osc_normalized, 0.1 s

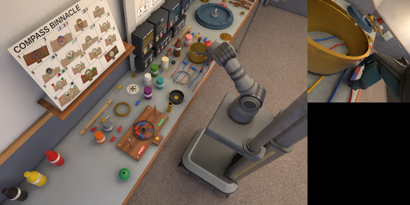R 379 -326 15, 0 0 -100, -2 -100 0, 29, tips 13 10 104, 12 68 105, 5 37 59. Base. Camera 165 735 1069, 28 -45 -85, -83 -55 1

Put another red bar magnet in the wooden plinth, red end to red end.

[0.001, 0.000, 0.062, 0.000, 0.000, 0.000, 0.64, 0.000, 0.000, 0.000, 0.000, 0.000, 0.000, 0.000, 0.000, 0.000, 0.000, 0.000, 0.000]
